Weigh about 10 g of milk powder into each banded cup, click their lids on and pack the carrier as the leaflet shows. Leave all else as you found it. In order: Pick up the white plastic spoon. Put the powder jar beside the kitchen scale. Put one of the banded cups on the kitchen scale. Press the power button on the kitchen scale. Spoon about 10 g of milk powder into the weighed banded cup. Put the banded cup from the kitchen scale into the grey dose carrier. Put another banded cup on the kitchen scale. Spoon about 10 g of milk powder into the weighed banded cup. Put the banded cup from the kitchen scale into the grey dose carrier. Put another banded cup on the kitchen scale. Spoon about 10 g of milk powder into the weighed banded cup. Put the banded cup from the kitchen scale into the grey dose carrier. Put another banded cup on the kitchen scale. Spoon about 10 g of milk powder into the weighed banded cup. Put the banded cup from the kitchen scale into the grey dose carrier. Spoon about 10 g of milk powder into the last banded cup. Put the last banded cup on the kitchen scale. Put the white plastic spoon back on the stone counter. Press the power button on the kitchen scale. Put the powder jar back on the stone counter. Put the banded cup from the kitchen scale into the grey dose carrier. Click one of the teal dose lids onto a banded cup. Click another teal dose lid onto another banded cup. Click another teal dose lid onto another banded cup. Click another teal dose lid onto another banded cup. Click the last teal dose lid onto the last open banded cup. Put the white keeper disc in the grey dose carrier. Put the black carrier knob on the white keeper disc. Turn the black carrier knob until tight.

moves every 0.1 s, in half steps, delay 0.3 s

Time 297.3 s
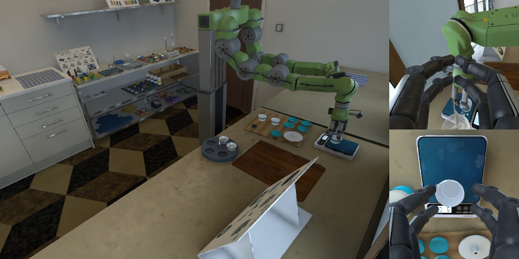C532 R671664492509599493427502432054t518465647i518535647m482535647r482465647e601603541 L681614526474499404407526525000t518507646i518494646m482493646r482508647e637612635

R437490460508572503500
R437492462508572503500
R437490462508570503500
R437488460505570504500
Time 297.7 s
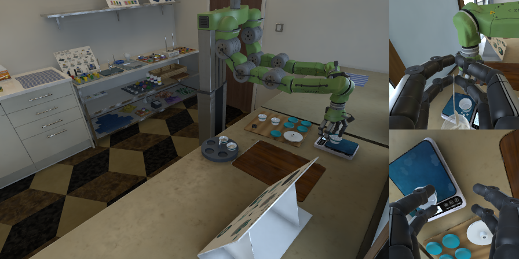C532 R657662482506600495402505480056t518464647i518536647m482536647r482464647e595605537 L681614526474500404407526525000t518507646i518494646m482493646r482508647e637612635

R437490460505572504500
R441490463505568504500
R454492472503552503500
R468492483501536503500
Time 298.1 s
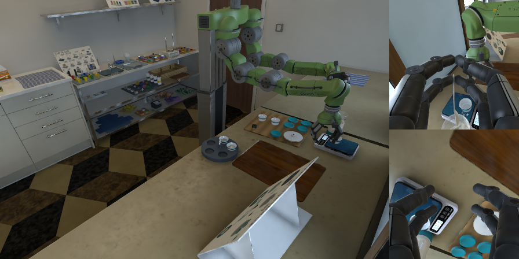C532 R644660473503600498406503533056t518464647i518536647m482536647r482464647e589606531 L681614526474500403407526525000t518507646i518494646m482493646r482508647e637612635

R483496494501518503500
hold
hold
hold
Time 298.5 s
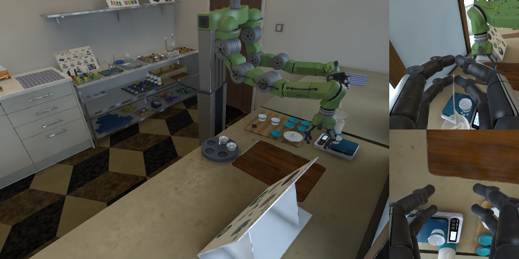C532 R635659467501600500424501564056t518464647i518536647m482536647r482464647e587605528 L681614525474500403407526525000t518507646i518494646m482493646r482508647e637612635

hold
hold
R499496504
L498498506
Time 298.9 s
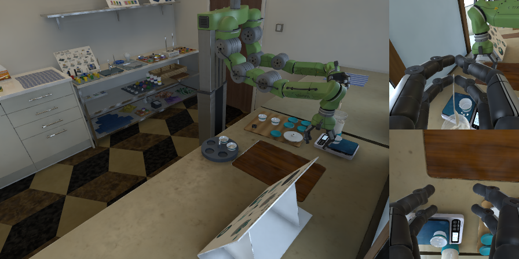C532 R635659467500600500424500565056t518464647i518536647m482536647r482464647e587605528 L681614526474500403407526525000t518507646i518494646m482493646r482508647e637612635

hold
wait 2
R499498504 L497514503499502502500
L497532503497502503500
L499554504
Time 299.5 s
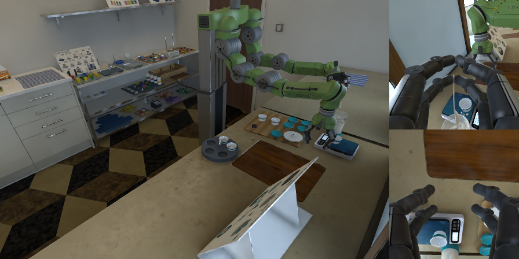C532 R635659467500600500424500565056t518464647i518536647m482536647r482464647e587605528 L681614526474500403407526525000t518507646i518494646m482493646r482508647e637612635

L499568504499500502500
L496578505499500502500
L496578505499500502500
L497572503498500499500
